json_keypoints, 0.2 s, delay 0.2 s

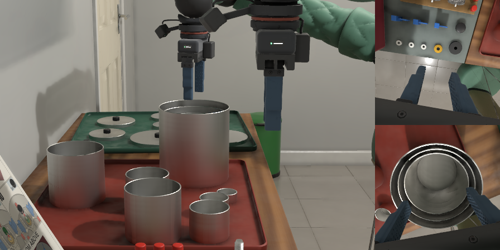R 607 59 214, 1 0 -100, -17 -98 0, 88. L 451 636 287, 0 0 -100, 1 -100 0, 38. Base. Camera 486 1470 479, 9 -97 -24, -100 -9 0
{"right": {"points": [605.9, 59.0, 333.6, 615.9, 111.8, 213.5, 597.2, 5.4, 213.7]}, "left": {"points": [450.6, 636.4, 407.0, 450.8, 606.9, 287.1, 450.5, 664.9, 286.9]}, "base": [0.0, 0.0, 0.000]}

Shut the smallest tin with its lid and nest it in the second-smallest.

{"right": {"points": [605.0, 1.1, 364.0, 611.0, 34.4, 244.0, 599.2, -32.5, 244.1]}, "left": {"points": [451.0, 636.2, 406.9, 451.1, 606.7, 287.1, 450.8, 664.6, 286.8]}}
